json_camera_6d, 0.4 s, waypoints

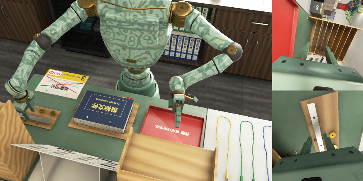R -538 117 1341, 0 66 75, 25 -73 64, 40. L 190 146 1208, -10 86 -50, -3 -50 -86, 50. Base. Camera 1147, 0 -66 -75
{"right": {"position": [-0.538, 0.117, 1.341], "rotation": [-0.968, -0.192, 0.161, 0.251, -0.729, 0.637], "gripper": 0.040}, "left": {"position": [0.190, 0.146, 1.208], "rotation": [0.995, 0.069, -0.076, -0.032, -0.501, -0.865], "gripper": 0.050}, "base": [0.000, 0.000, 0.000]}

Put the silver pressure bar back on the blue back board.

{"right": {"position": [-0.539, 0.135, 1.365], "rotation": [-0.967, -0.194, 0.163, 0.254, -0.728, 0.637], "gripper": 0.040}, "left": {"position": [0.190, 0.147, 1.208], "rotation": [0.995, 0.069, -0.076, -0.032, -0.501, -0.865], "gripper": 0.050}, "base": [0.000, 0.000, 0.000]}
